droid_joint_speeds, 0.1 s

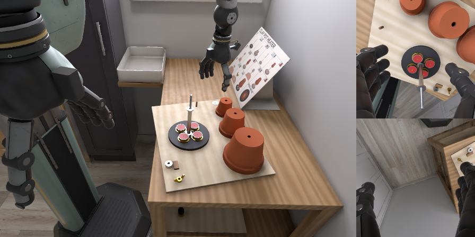R joints 149 57 -126 135 -80 31 72, 375 -279 409, 0 0 -100, 0 100 0, 126, tips 0 -75 145, 23 74 147, 0 74 147, -23 74 147. L joints 109 49 -122 104 -72 8 -79, 508 307 226, -3 1 -100, 74 -67 -3, 88, tips 0 57 145, 23 -49 147, 0 -49 147, -23 -49 147. Torso joints 909. Base. Camera 587 -430 642, -22 73 -64, 95 30 1

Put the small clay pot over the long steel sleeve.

[-0.01, 0.00, 0.00, 0.00, 0.01, -0.01, 0.01, 0.00, 0.000, 0.000, 0.000, 0.000, 0.000, 0.000, 0.000, 0.000, 0.000, 0.000, 0.000, 0.000, -0.35, 0.08, -0.06, -0.69, 0.24, -0.08, 0.38, 0.40, 0.000, -0.026, -0.002, 0.000, -0.017, 0.000, 0.000, -0.019, 0.000, 0.000, 0.033, 0.000, 0.004, 0.000, 0.000, 0.00]
